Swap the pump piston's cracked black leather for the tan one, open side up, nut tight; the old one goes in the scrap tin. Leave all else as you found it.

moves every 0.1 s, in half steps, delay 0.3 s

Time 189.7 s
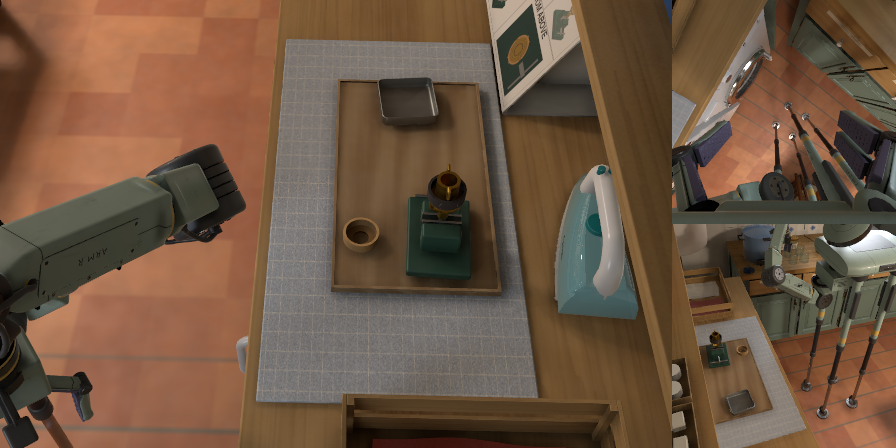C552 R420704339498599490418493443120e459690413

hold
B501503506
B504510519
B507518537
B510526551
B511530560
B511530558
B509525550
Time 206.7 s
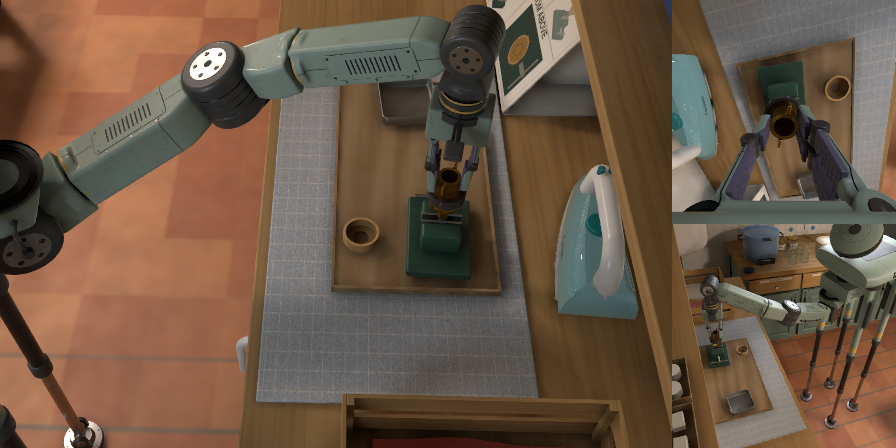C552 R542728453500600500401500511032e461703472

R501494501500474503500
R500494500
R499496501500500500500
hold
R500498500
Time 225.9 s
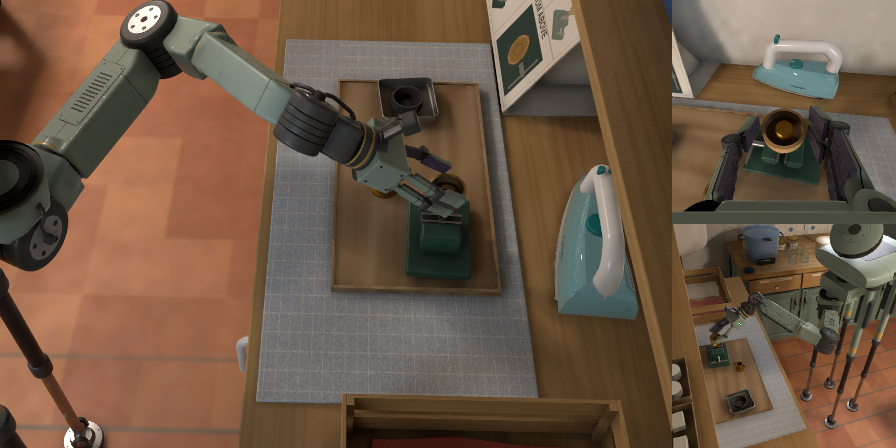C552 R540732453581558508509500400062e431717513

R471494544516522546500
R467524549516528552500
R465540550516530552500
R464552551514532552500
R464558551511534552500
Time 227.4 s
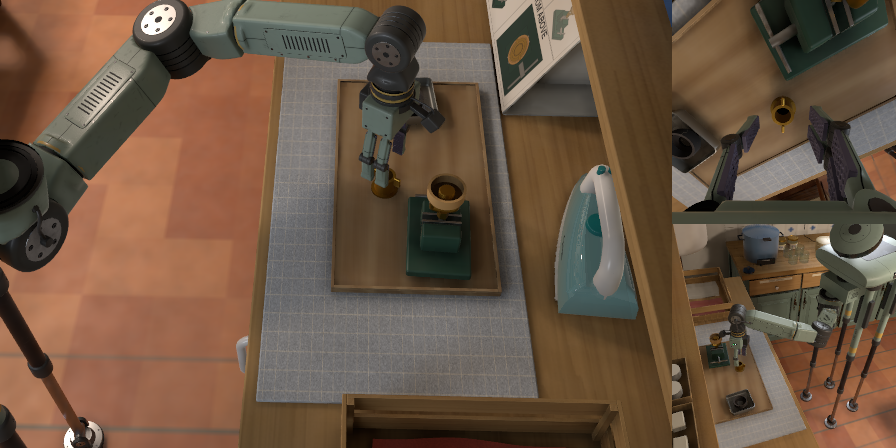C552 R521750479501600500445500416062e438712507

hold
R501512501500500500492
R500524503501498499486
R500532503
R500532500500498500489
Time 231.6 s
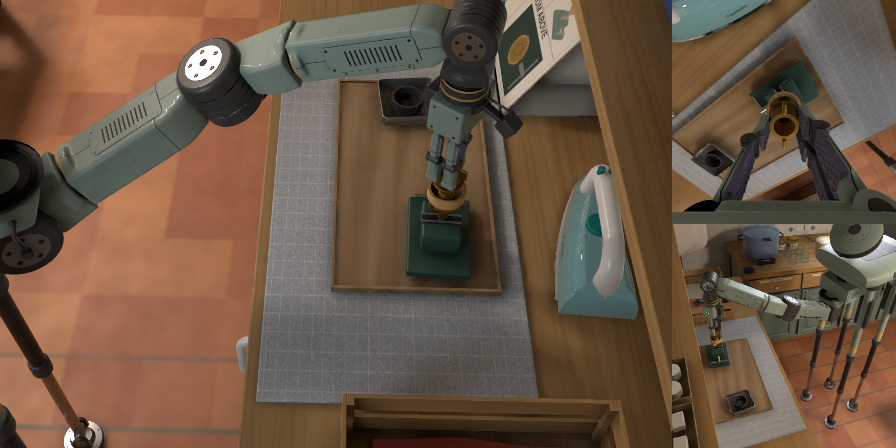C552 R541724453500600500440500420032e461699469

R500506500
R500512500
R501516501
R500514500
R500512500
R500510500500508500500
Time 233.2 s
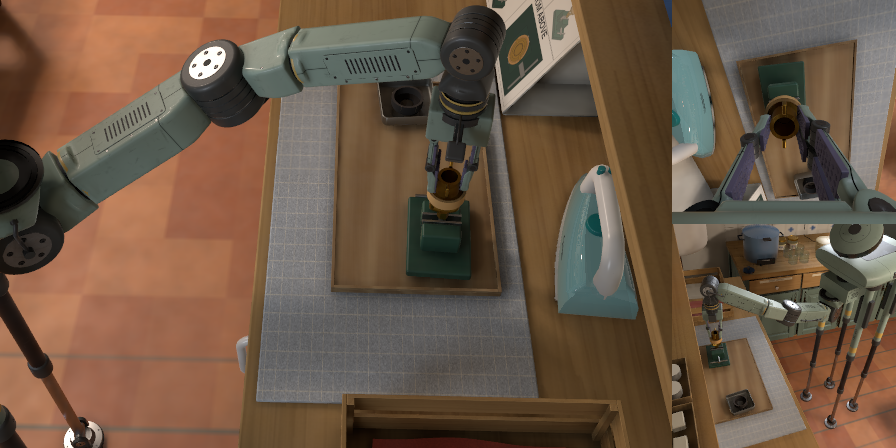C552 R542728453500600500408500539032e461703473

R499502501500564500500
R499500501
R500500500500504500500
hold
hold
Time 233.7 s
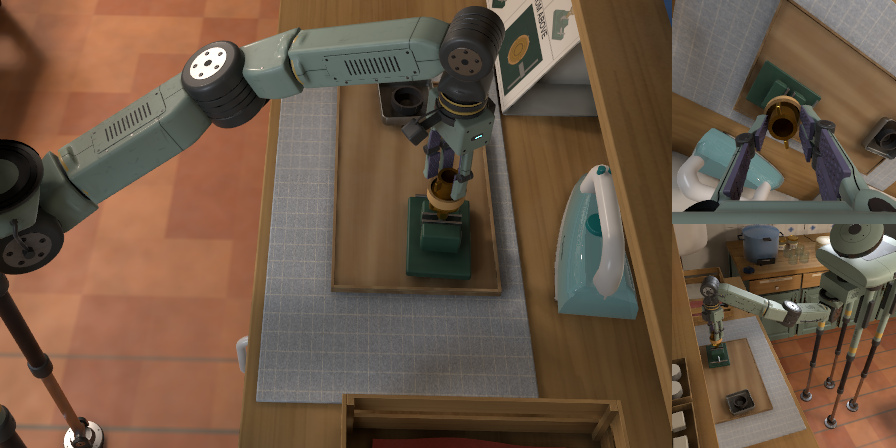C552 R541729453500600500455500589048e461704473

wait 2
R473498496500490500500
R445498497500480500500
R432498515500474500500
R441500535500470500500
R468502553499468501500
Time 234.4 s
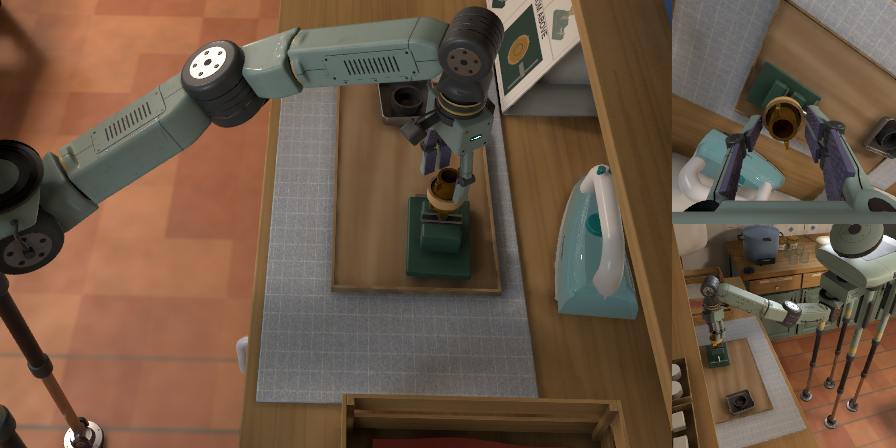C552 R540729452500600500453500588055e460704475

R497500561499468501500
R529500553499466501500
R553500532499466501500
R562502496500468500500
R556502462501468499500
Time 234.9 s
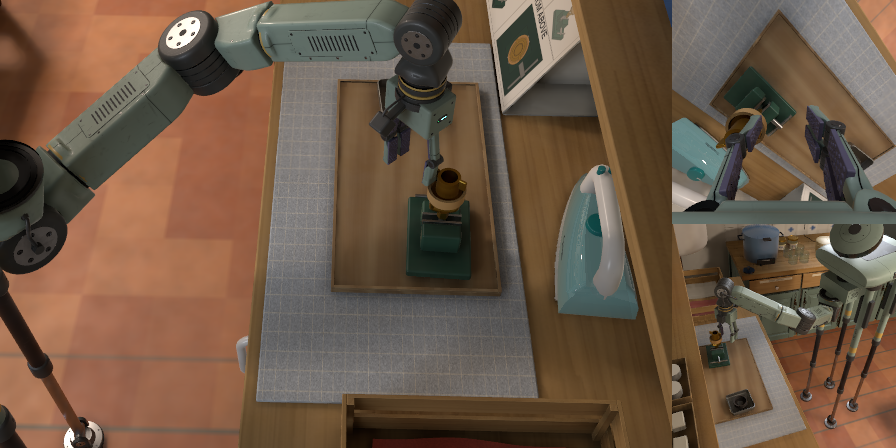C552 R529729462501600500431501573055e451704490

R530502432501468499500
R502500418501468499500
R468500424501468499500
R444498443500468500500
R432500481499470501500
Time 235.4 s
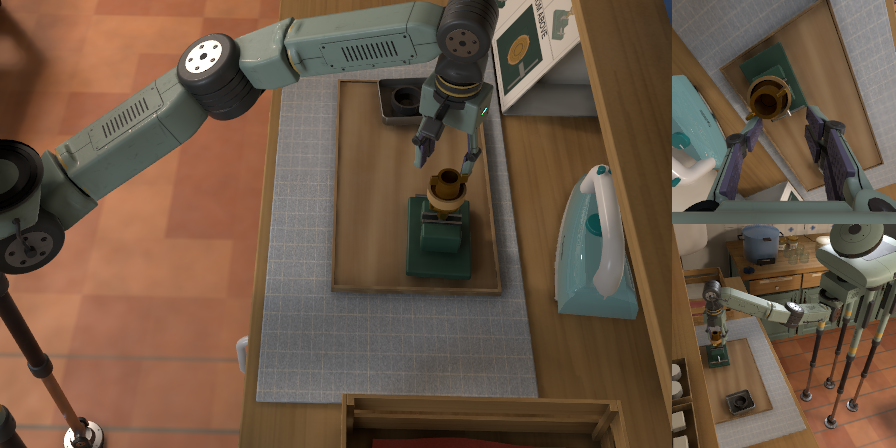C552 R541729457500600499412500547055e460703475

R434500514499470501500
R454500545499468501500
R483500561499468501500
R518500559499468501500
R543500545499468501500
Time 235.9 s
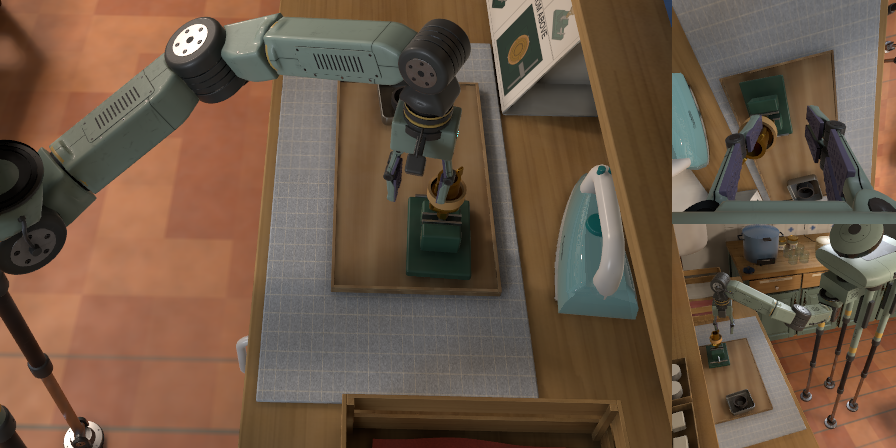C552 R527729450501600501402501520055e451702488

R561500512499468501500
R565504479500468500500
R554504444503468500500
R530502423503468500500
R495500419501470499500
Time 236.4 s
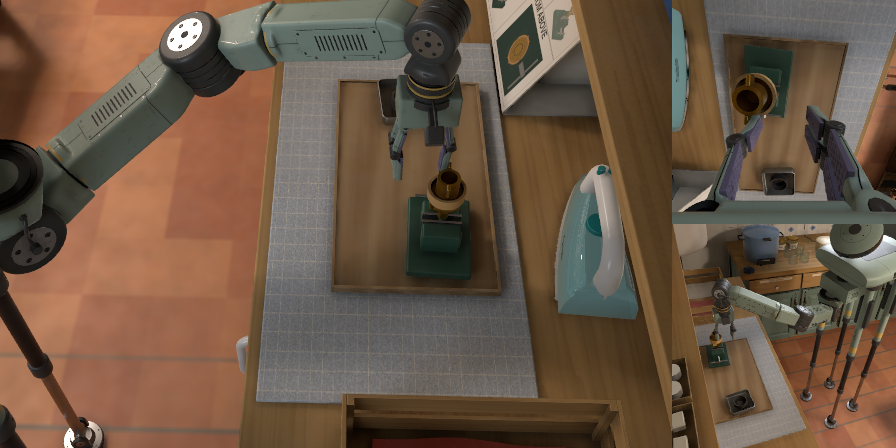C552 R533729460500600499400500494055e453702485

R466500431500470497500
R446500464499470499500
R438498495499470499500
R448498530499468501500
R467500554499468501500
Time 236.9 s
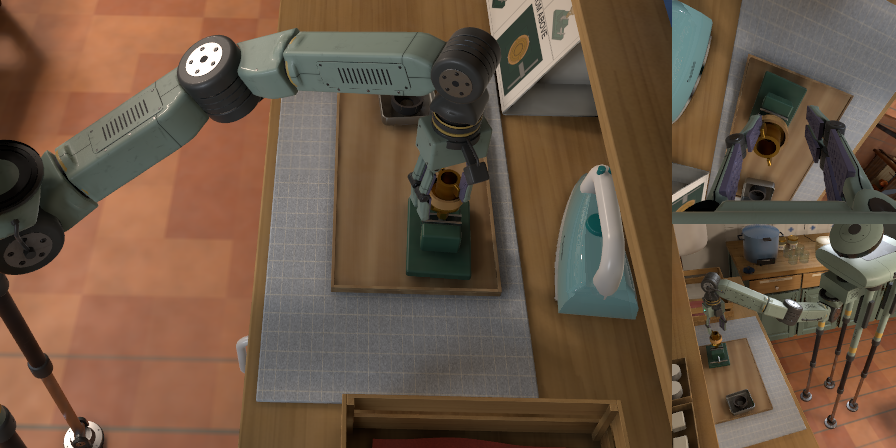C552 R537730443500600500406500465055e459701474

R502500564499468501500
R533502555499468501500
R561502529499468501500
R574504499500468500500
R569502464503468500500
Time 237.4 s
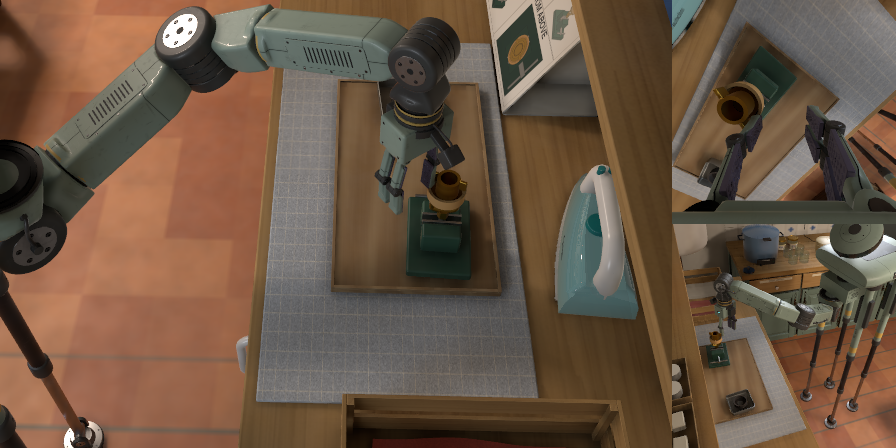C552 R528729450501600500420501440055e451700487

R553500437503468500500
R523500425501470499500
R493500429500470497500
R462498452500470497500
R442498480501468499500
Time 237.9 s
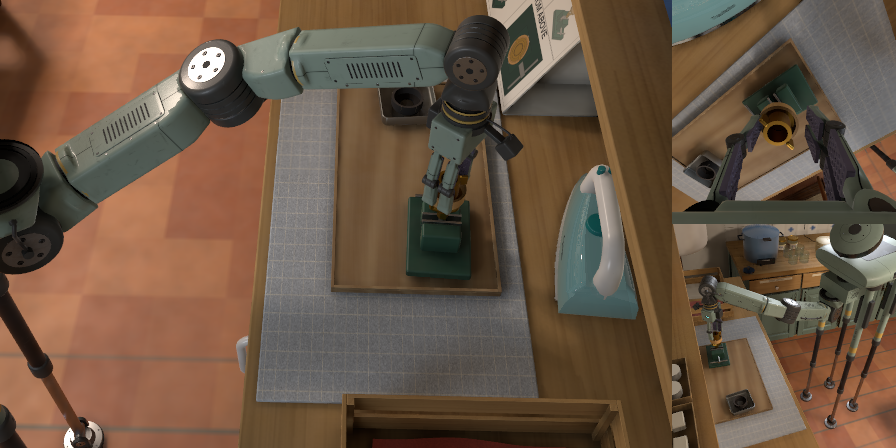C552 R543730448499600500441499419055e462701468

R441500515500468500500
R453500543499468501500
R485500561499468501500
R519502566499468501500
R555502550499468501500
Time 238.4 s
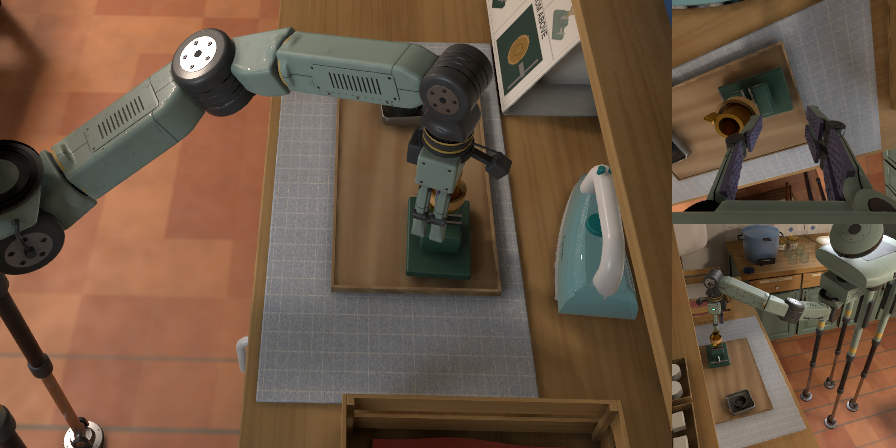C552 R533730440501600500469501405055e455698479

R574502527500468500500
R572502497500472500500
R555502478501478499500
R531500480501488499500
hold
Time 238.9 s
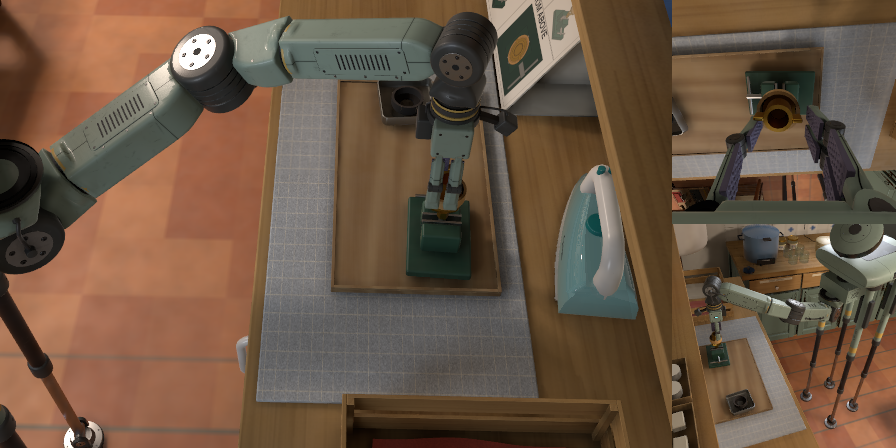C552 R543730451500600499497499400055e462701468

hold
hold
hold
hold
R500500497
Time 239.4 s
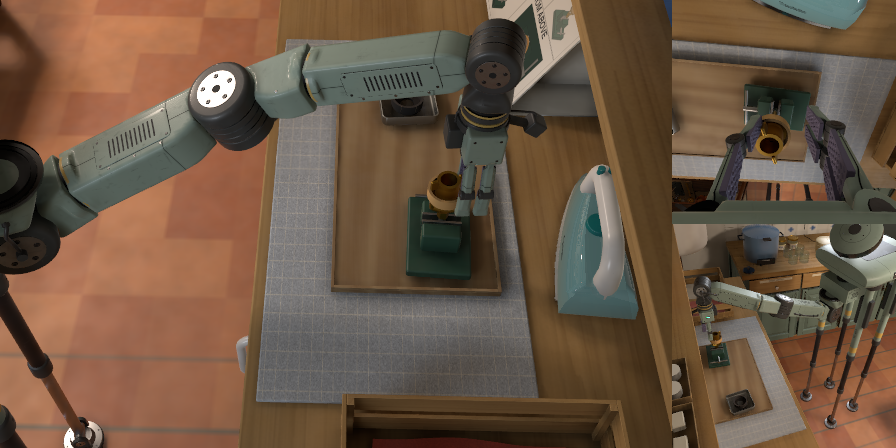C552 R548730449500600499505499400055e465702460

hold
hold
hold
R490500510
R479500519
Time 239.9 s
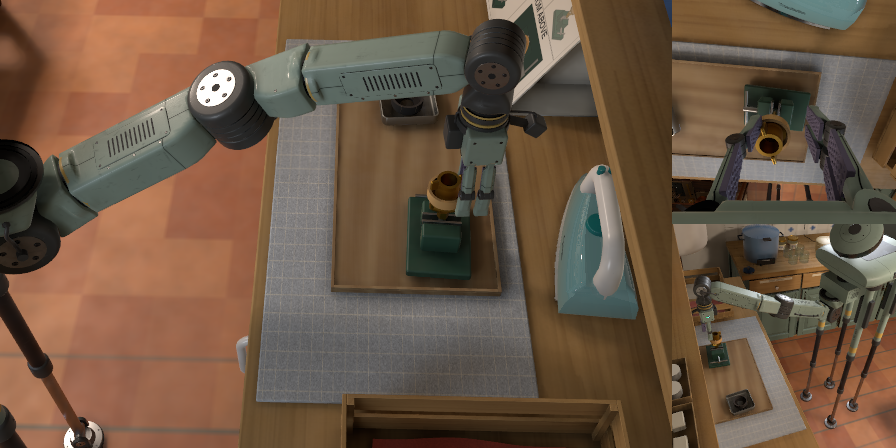C552 R548730448500600500505500400055e465702460

R469500523
R466500517
R475500509
hold
hold
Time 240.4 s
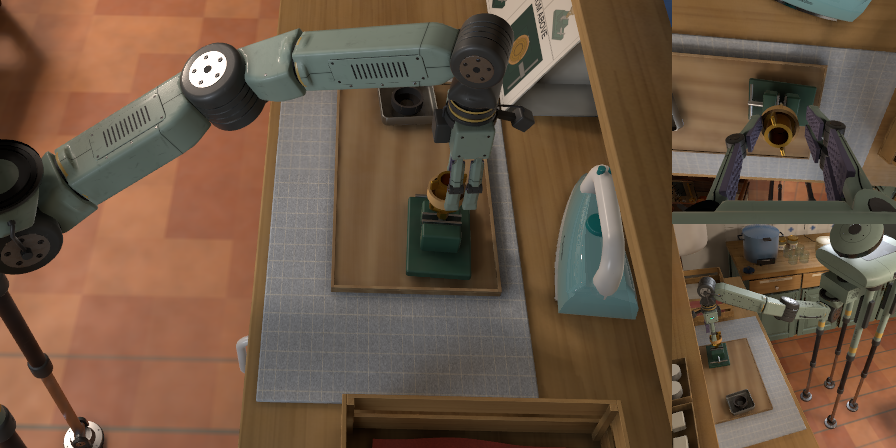C552 R544730452501600500505500400055e462701468

R500502500500500500469
hold
hold
hold
hold
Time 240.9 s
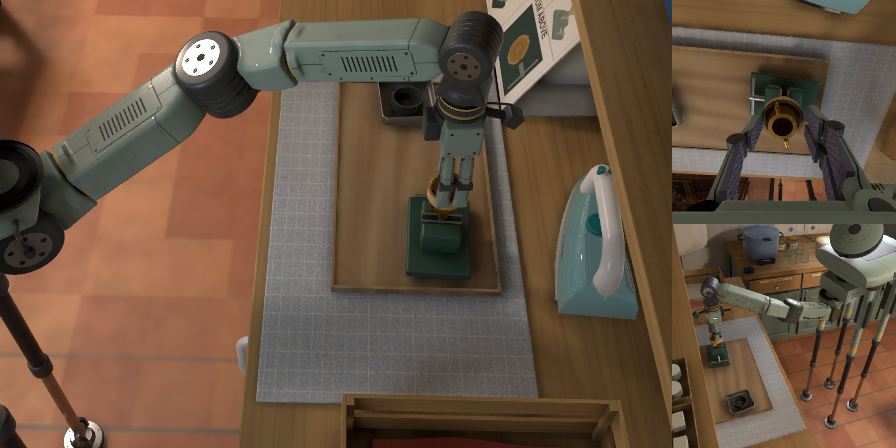C552 R541730452501600500505500400048e459700474

hold
hold
hold
R501500499500504500500
R501500499500522500500
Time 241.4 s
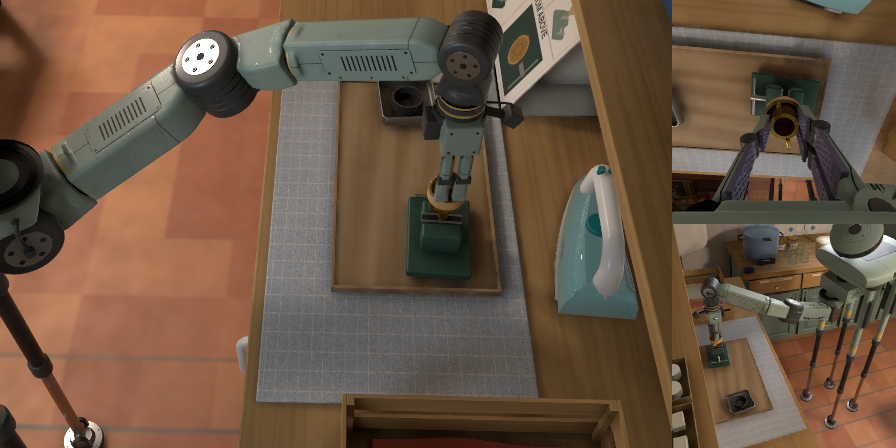C552 R541730453501600500505500400032e459700474

R501500499500546500500
R500500497500576500500
R500500497500594500500
R500500497500590500500
R500500497500568500500
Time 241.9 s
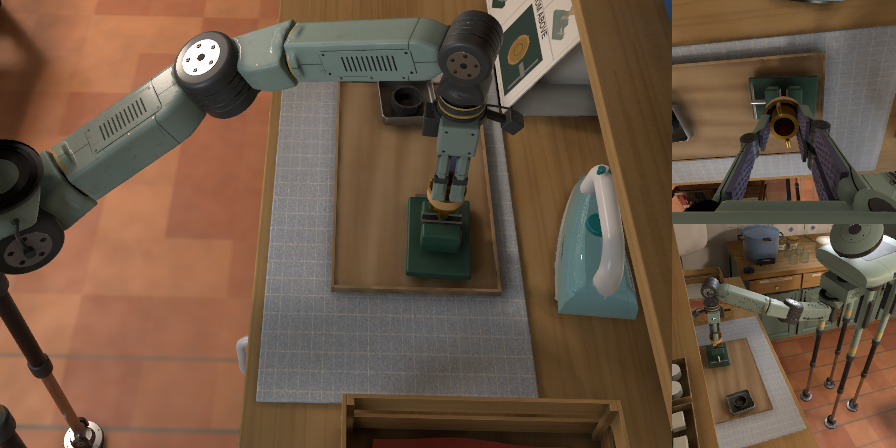C552 R541730453501600500483500401032e459700474

R500500497501552499500
R500500497501540499500
R500500497500536500500
R500500497500534500500
R500500497500534500500
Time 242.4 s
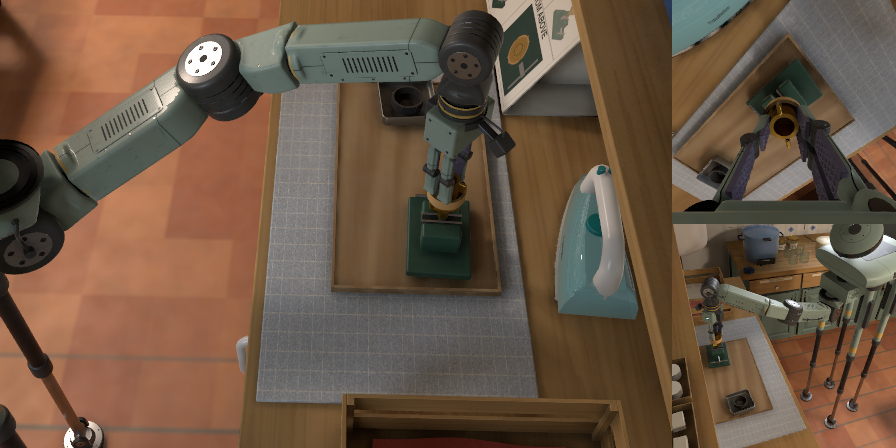C552 R542730453500600500427500431032e460701474

R500500497500536500500
R500500497500536500500
R500500497500534500500
R500500497500528500500
R500500497500520500500
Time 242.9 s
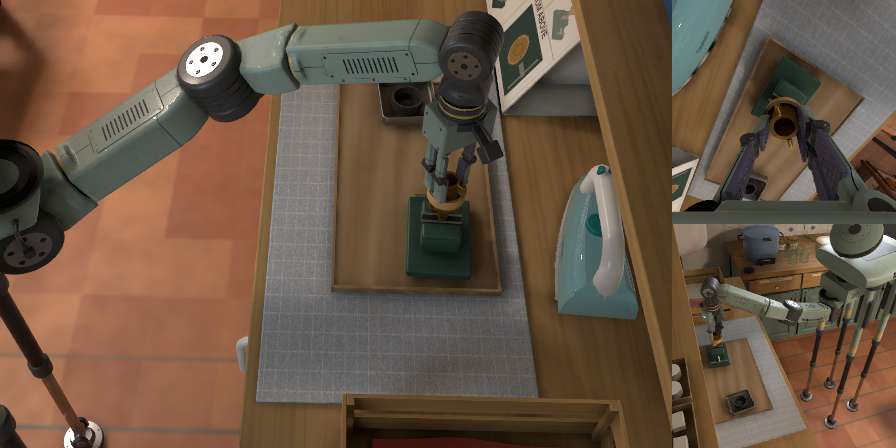C552 R542730453500600500410500456032e460702474

R500500497500514500500
R499500499500514500500
R499500499500514500500
R500500500500512500500
R500500500499510501500
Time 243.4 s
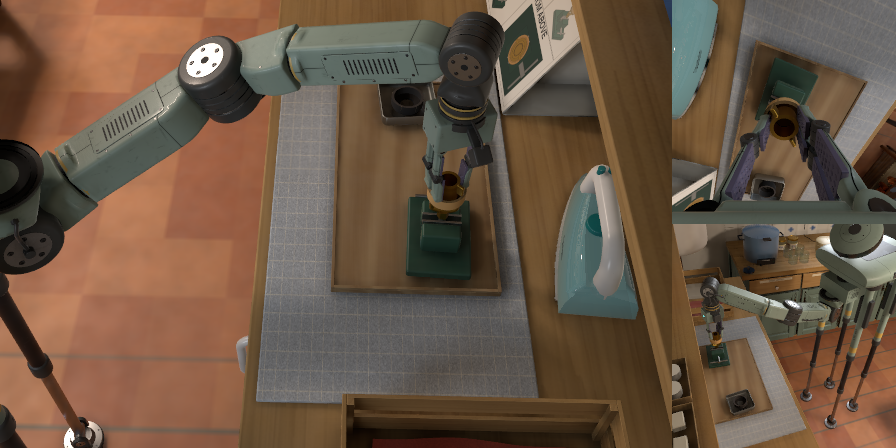C552 R542730453500600500404500472032e460702474

hold
hold
R500500500500502500510
R500500500500502500508
hold
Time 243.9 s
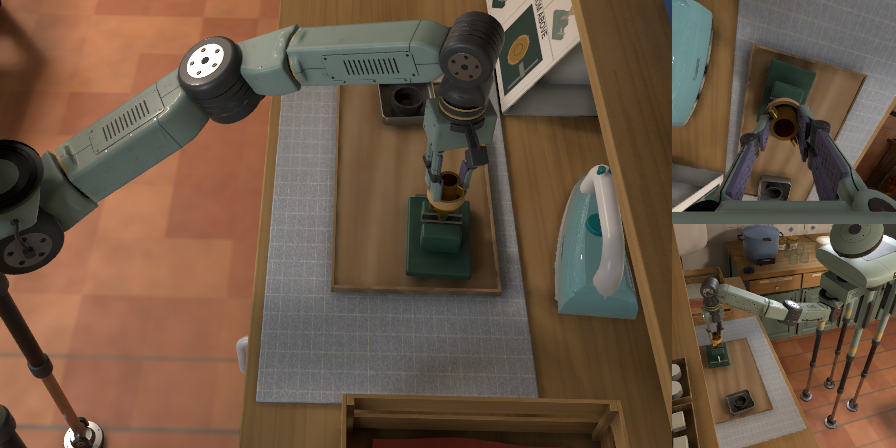C552 R542730452500600500402500479032e460702474

hold
R500496500500500500516
R500484500
R499470499501498499540
R493460499501486490539
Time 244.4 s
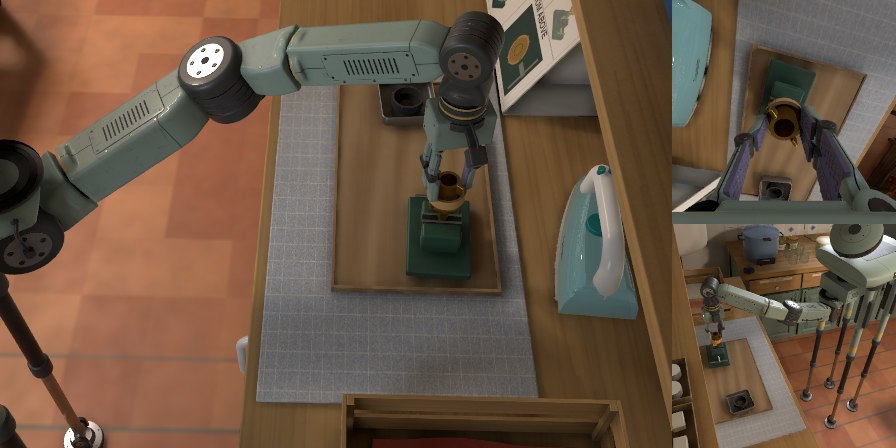C552 R542730452500600500402500480041e460702473

R486456500500472480534
R479466502497458472500
R473480499495448465517
R470490496490444462500e432498587
R470490496487442459500e442520583
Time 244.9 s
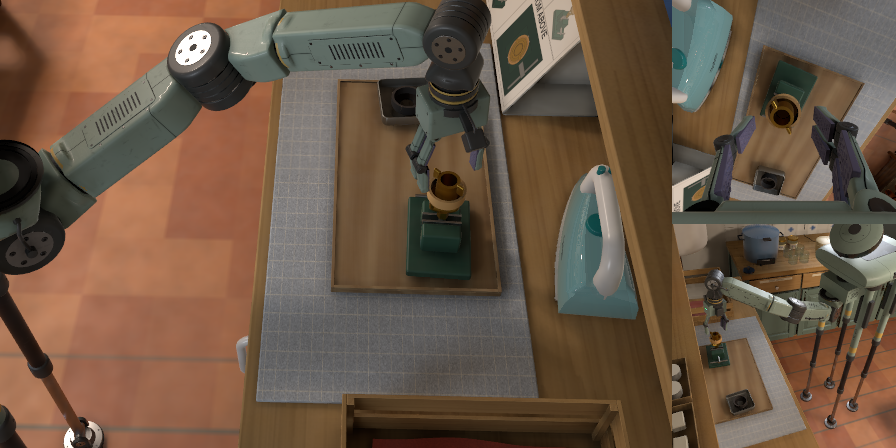C552 R540722452510599501406510466076e457698476

R472488498481444459500e450534574
R472490498478446459500e459540566
R472490498474448461500e463546559
R472488498470452459500e460536550
R472490498467454459500e453528546
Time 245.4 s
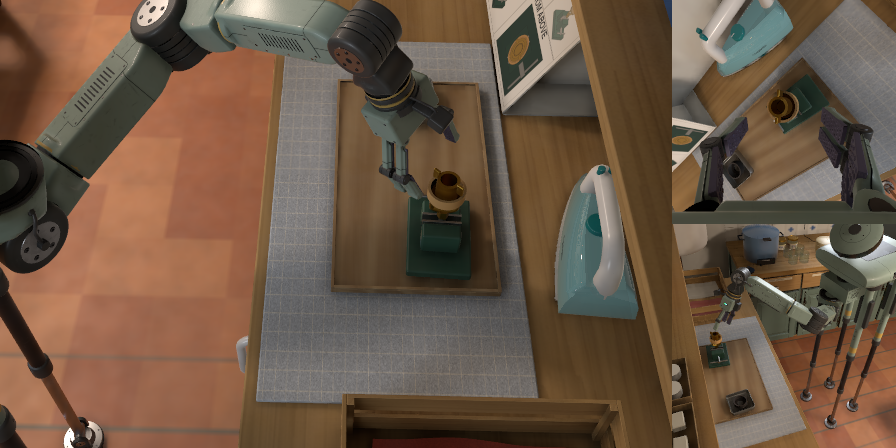C552 R532718452544590504443531424089e441699497

R472490498465456458500e454526542
R475490498465460461500
R476492499465466464500
R482494499473476474500
R487496499480484483500
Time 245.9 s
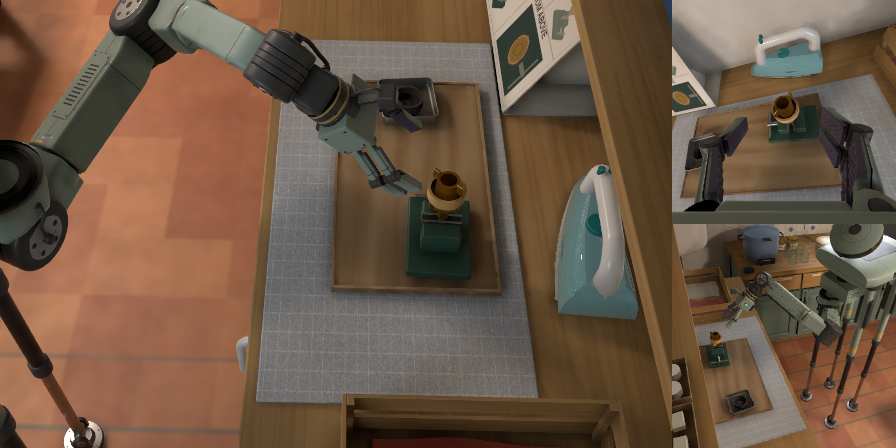C552 R525715451572569507491518402089e429708511

R494498497490492490500
hold
hold
hold
hold
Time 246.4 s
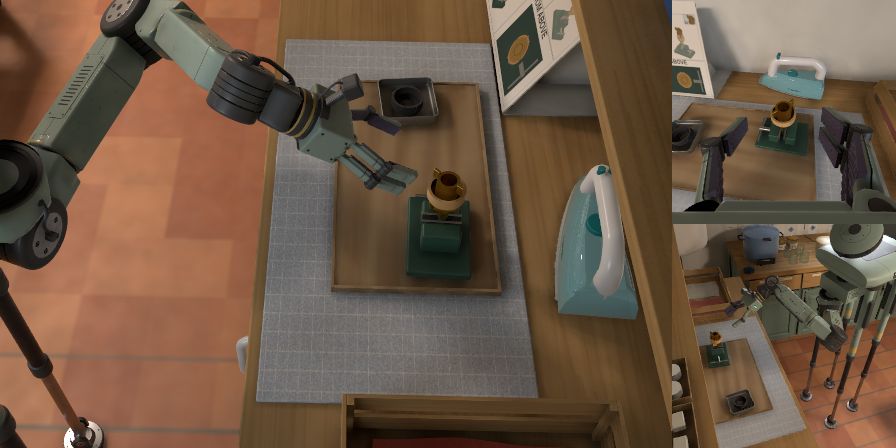C552 R521714450583555508510500400089e424714516

hold
hold
hold
hold
hold
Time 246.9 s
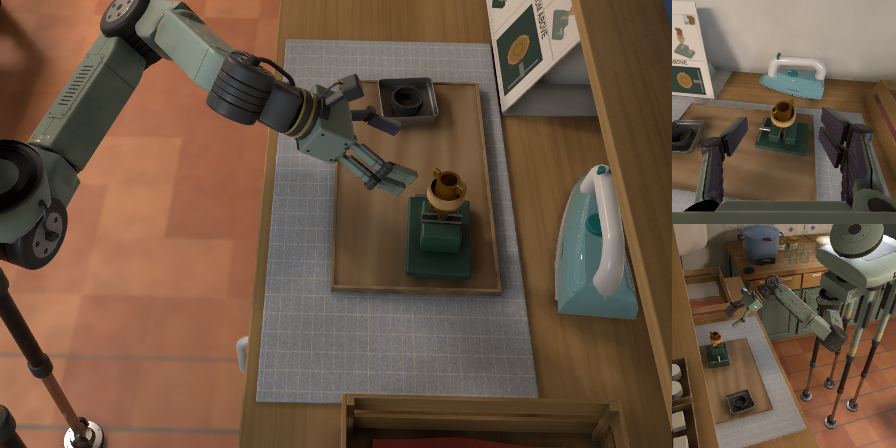C552 R521714450583556508510500400089e424713516

hold
hold
hold
hold
hold
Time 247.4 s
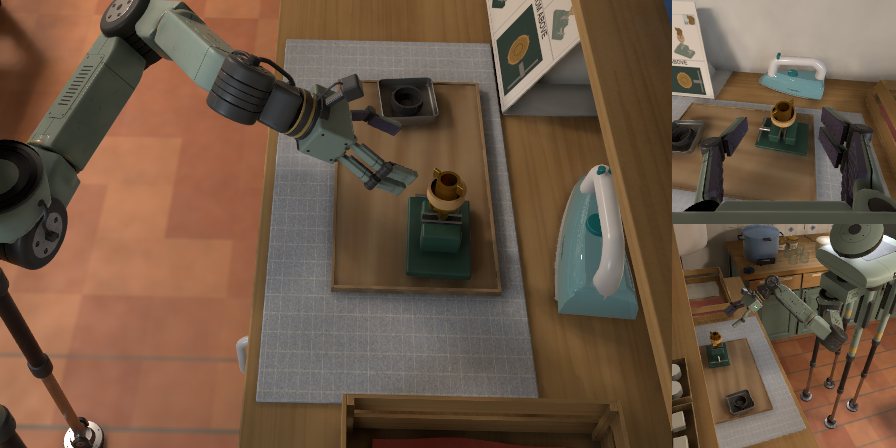C552 R521714450583556508510500400089e424713516

done
